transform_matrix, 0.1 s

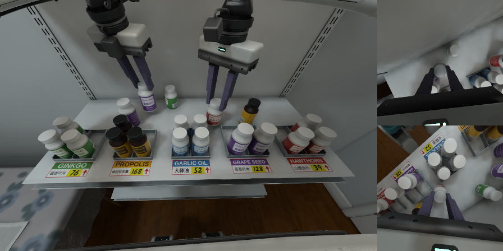R 452 -106 110, 1 0 -100, 73 68 1, 37. L 537 124 129, 23 -8 -97, -33 -94 0, 39. Base. Head -3 48. Camera 149 -4 350, 67 -4 -74, -6 -100 0
right matrix: -0.682 0.731 0.006 0.452 0.731 0.682 0.004 -0.106 -0.001 0.007 -1.000 0.110; gripper: 0.037
left matrix: 0.915 -0.333 0.226 0.537 -0.324 -0.943 -0.077 0.124 0.239 -0.003 -0.971 0.129; gripper: 0.039
base: 0.000 0.000 0.000
head: -0.056 0.838

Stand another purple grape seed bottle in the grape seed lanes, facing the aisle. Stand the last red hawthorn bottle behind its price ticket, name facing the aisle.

right matrix: -0.682 0.731 -0.002 0.431 0.731 0.682 -0.001 -0.150 0.001 -0.003 -1.000 0.110; gripper: 0.000
left matrix: 0.894 -0.390 0.221 0.518 -0.380 -0.921 -0.090 0.069 0.239 -0.003 -0.971 0.130; gripper: 0.000
head: -0.058 0.837
